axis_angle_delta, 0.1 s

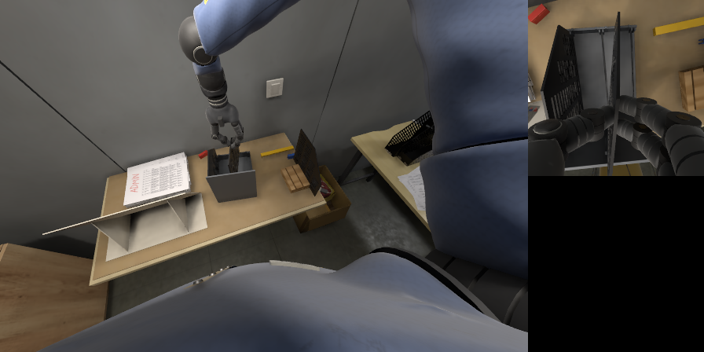R 649 81 1211, 0 -6 -100, -5 -100 6, 0, tips 0 -11 175, 15 9 177, -15 9 177. Base. Head -5 56. Camera 129 -9 1729, 55 -5 -83, -9 -100 0

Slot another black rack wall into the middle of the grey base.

position: 0.3 1.3 -0.2; rotation: 0.05 0.51 0.86 6.6; thumb: 0.0 3.2 -2.0; index: 0.0 -2.4 -1.3; middle: 0.0 -2.3 -1.3
base: 0.0 0.0 0.0
